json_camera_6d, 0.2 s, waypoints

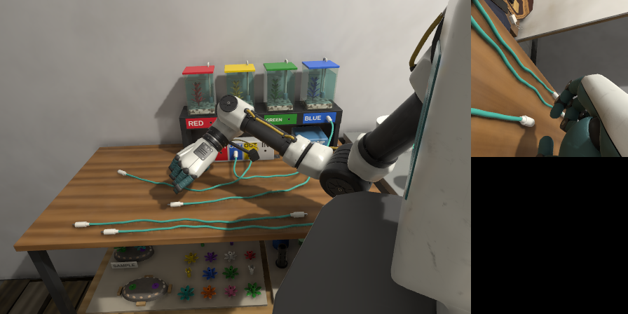R -141 82 743, -57 69 45, -33 31 -89, 13, tips 17 27 106, 17 67 107, 6 44 74, -10 40 66, -22 39 59. Base. Camera 466, -4 -88 -48
{"arm": {"position": [-0.141, 0.082, 0.743], "rotation": [0.754, 0.655, -0.056, -0.332, 0.306, -0.892], "gripper": 0.013, "thumb": [0.017, 0.027, 0.106], "index": [0.017, 0.067, 0.107], "middle": [0.006, 0.044, 0.074], "ring": [-0.010, 0.040, 0.066], "little": [-0.022, 0.039, 0.059]}, "base": [0.000, 0.000, 0.000]}

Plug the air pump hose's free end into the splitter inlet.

{"arm": {"position": [-0.147, 0.087, 0.740], "rotation": [0.784, 0.613, 0.102, -0.173, 0.373, -0.912], "gripper": 0.013, "thumb": [0.017, 0.027, 0.106], "index": [0.017, 0.067, 0.107], "middle": [0.006, 0.043, 0.074], "ring": [-0.010, 0.040, 0.066], "little": [-0.021, 0.039, 0.059]}, "base": [0.000, 0.000, 0.000]}
